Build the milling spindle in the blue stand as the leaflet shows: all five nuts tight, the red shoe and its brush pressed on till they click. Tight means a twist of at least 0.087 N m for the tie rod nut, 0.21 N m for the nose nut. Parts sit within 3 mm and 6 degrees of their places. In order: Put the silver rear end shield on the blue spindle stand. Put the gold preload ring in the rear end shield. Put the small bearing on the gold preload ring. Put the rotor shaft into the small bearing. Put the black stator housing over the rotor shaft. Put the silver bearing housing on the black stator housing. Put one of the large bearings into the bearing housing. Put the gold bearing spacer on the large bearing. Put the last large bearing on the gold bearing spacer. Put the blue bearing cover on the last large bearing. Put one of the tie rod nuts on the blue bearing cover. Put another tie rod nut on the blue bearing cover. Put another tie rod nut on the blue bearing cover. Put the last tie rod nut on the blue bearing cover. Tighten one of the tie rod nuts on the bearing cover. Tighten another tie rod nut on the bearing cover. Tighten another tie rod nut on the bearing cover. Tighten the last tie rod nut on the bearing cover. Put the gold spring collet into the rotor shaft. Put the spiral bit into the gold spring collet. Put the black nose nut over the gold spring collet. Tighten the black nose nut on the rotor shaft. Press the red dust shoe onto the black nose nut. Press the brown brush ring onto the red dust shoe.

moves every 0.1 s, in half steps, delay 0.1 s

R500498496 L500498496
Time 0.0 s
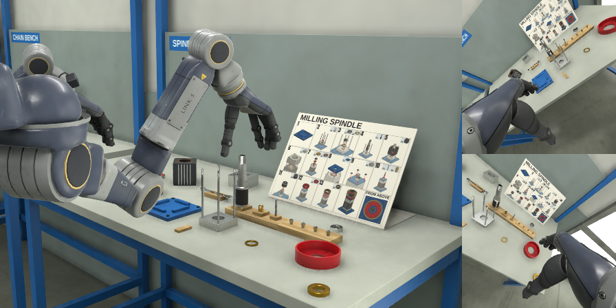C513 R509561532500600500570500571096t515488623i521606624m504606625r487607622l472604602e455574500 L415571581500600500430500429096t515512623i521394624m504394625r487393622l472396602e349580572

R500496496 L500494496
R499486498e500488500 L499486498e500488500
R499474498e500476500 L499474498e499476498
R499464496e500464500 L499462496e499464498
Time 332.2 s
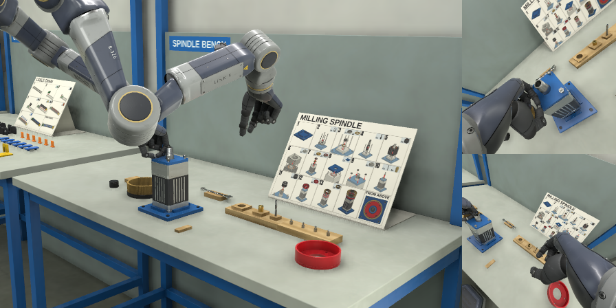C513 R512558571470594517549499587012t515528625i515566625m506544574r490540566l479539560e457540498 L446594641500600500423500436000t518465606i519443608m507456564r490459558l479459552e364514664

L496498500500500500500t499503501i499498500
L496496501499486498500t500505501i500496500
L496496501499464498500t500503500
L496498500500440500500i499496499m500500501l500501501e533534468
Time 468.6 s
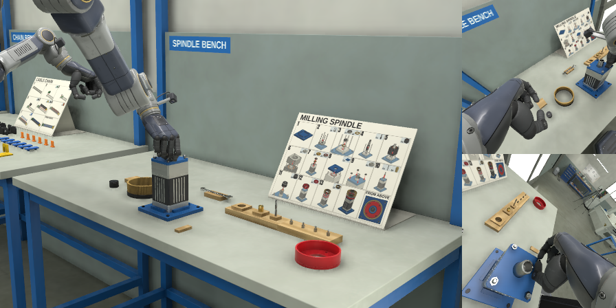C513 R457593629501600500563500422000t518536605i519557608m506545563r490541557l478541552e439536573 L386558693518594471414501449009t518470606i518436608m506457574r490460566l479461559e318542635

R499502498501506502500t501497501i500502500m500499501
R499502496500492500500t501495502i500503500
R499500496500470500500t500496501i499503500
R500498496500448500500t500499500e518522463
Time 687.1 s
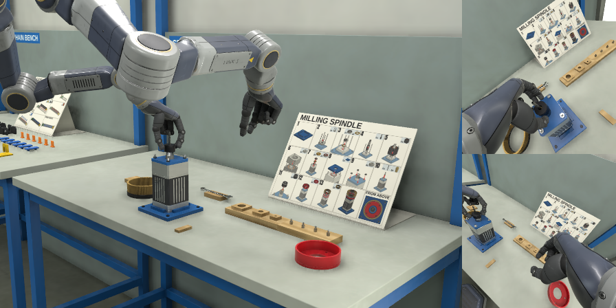C513 R512559571470594517549500587009t515530624i515565626m506543574r490540566l479539560e467514478 L457583640510598486419500442036t515479624i524427625m506428625r490460566l479461560e352546636

hold
hold
R481506518504504505500t500495500i500504500
R465516537510512509500t500492500i500507500
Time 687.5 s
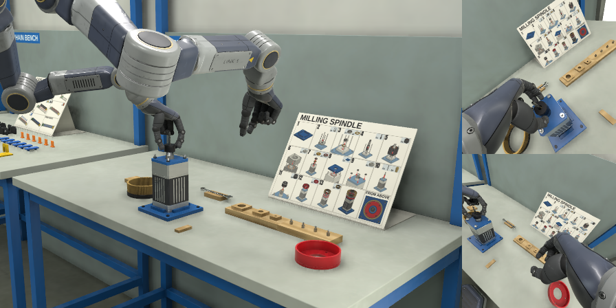C513 R511559572469593518550500587011t515529624i515565626m506543574r490540566l479539560e466516479 L457583640510598486419500442036t515479624i524427625m506428625r490460566l479461560e352546636

R448524556516518513500t500493500e480536510
R439530566518520515500
R434532569519520516500
R433532572520522518500
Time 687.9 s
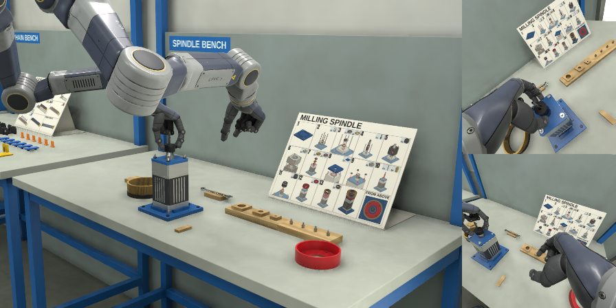C513 R499565586462586535562496578020t515522624i515572626m506543574r490540566l479539560e460525482 L457583640510598486419500442036t515479624i524427625m506428625r490460566l479461560e352546636

R431532573520524518500e463552527
R433534572520524518500
R432534570520522518500
R430536571520522518500
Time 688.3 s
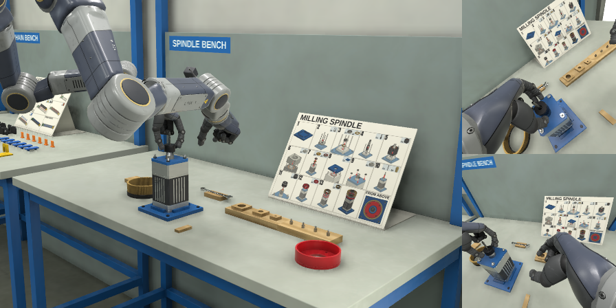C513 R484573603458573554575495566021t515522624i515572626m506543574r490540566l479539560e450538488 L457583640510598486419500442036t515479624i524427625m506428625r490460566l479461560e352546636

R431534573520522518500e435556548
R433534572520522518500e448542545
R436532569517522517500e460532541
R440530563516520515500e460530541
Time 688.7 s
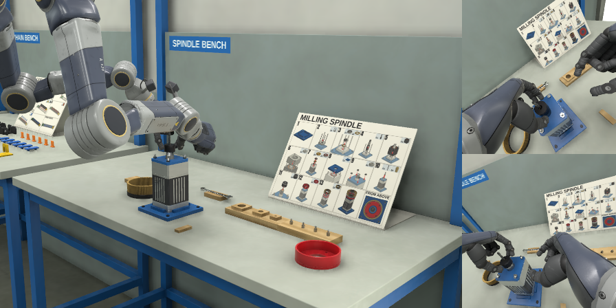C513 R470580620459559570586498551021t515522624i515572626m506543574r490540566l479539560e439547497 L457583640510598486419500442036t515479624i524427625m506428625r490460566l479461560e352546636

R452524550513516512500e460524536
R466516534510512509500e466518530
R480508516
R493502503
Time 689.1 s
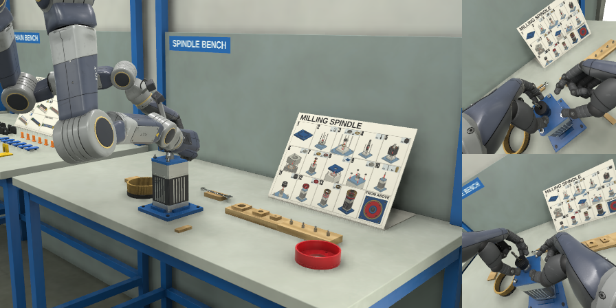C513 R463583628462550578590500544021t515522624i515572626m506543574r490540566l479539560e433551503 L457583640510598486419500442036t515479624i524427625m506428625r490460566l479461560e352546636

R497500499500500500500
hold
R497500499
R491506510
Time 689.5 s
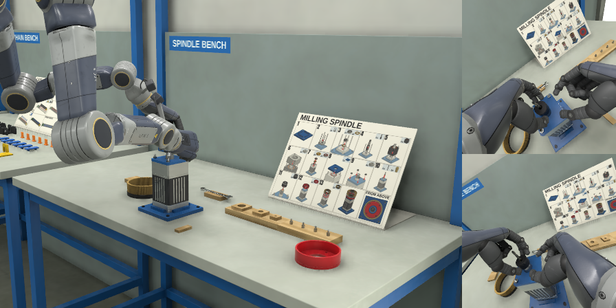C513 R463584629462550578590500543021t515522624i515572626m506543574r490540566l479539560e432551504 L457583640510598486419500442036t515479624i524427625m506428625r490460566l479461560e352546636

R485514523e498506522
R483516530
R485516529
R488516524
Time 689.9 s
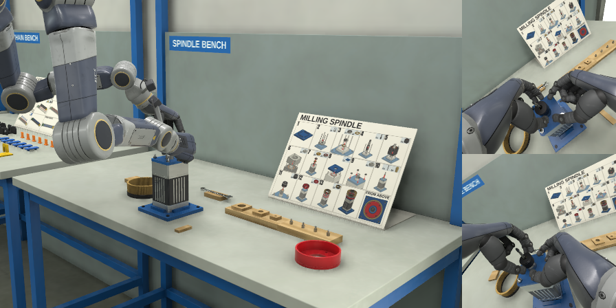C513 R460587635462550578590500544021t515522624i515572626m506543574r490540566l479539560e430553510 L457583640510598486419500442036t515479624i524427625m506428625r490460566l479461560e352546636

R486514520
R489512517
R492508512
R494504507
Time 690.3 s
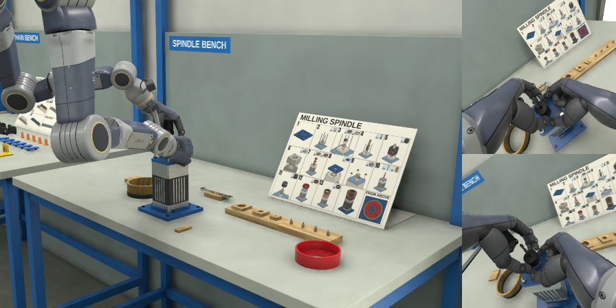C513 R458590639462550578590500544021t515522624i515572626m506543574r490540566l479539560e428554514 L457583640510598486419500442036t515479624i524427625m506428625r490460566l479461560e352546636

R496500501
hold
hold
hold
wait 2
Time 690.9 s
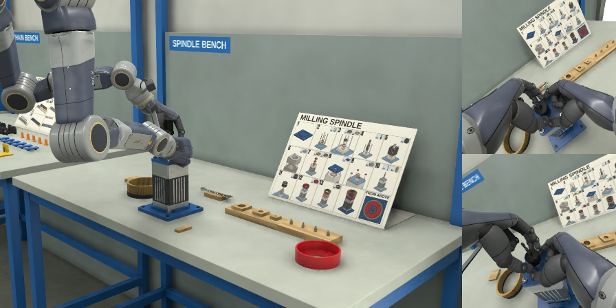C513 R458590639462550578590500544021t515522624i515572626m506543574r490540566l479539560e427555515 L457583640510598486419500442036t515479624i524427625m506428625r490460566l479461560e352546636

R497496497
hold
hold
hold
L499498498502472499500t500501500i499499500m500499500e512504491
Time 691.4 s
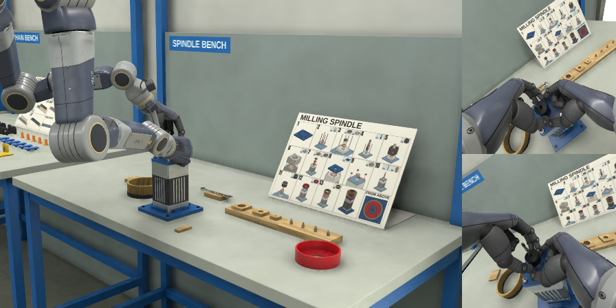C513 R458590639462550578590500544021t515522624i515572626m506543574r490540566l479539560e427555515 L457583640510598486419500442036t515479624i524427625m506428625r490460566l479461560e352546636

L499498498502442499500
R499498496 L499498496499430498500
L497498499500430500500
L497500497500430500500e555490494
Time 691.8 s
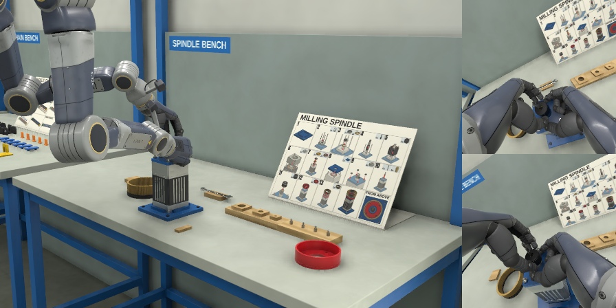C513 R458590639462550578590500544021t515522624i515572626m506543574r490540566l479539560e427555515 L457583640515598490443500418038t515479624i523427625m506427626r490460566l479461560e357547632

L499498496502436499500t500495500i500504500m500505500
L499498498502460499500i500505500
Lt500495500i500505500m500505500
Lt500496500i500505500m500506500
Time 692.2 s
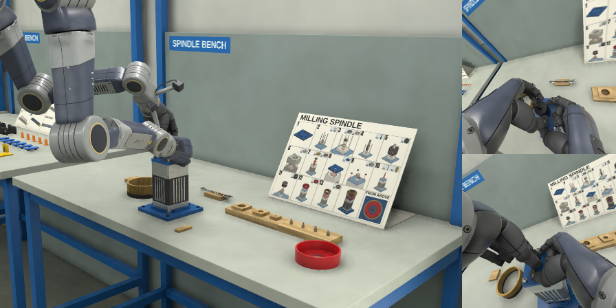C513 R458590639462550578590500544021t515522624i515572626m506543574r490540566l479539560e427555515 L457583640518598497483501401031t515476624i523429625m506431626r490460566l479461560e367546631

Lt500501500i500505500
L498498501500500500500i500505500m500501500
Li500506500
Lt501485496i500505498m500507497r500500499l500500499
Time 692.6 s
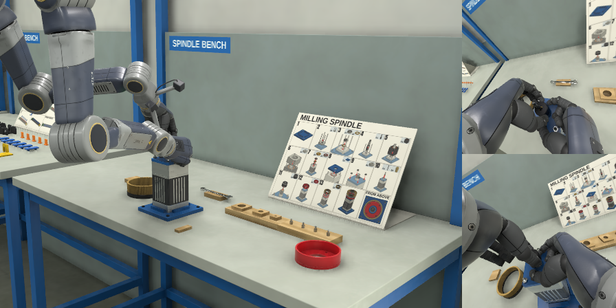C513 R458590639462550578590500544021t515522624i515572626m506543574r490540566l479539560e427555515 L457583640518598498484501401028t515477625i523435626m506434626r490460566l479461560e367545631

Lt502474493i499508497m500512495r500500497l500500497
Lt501481495i499505498m500508497
Lt502480495i499508498m500510497r500500497l501500497
L497498499t502477493i498510497m500512496r500500497l501499497
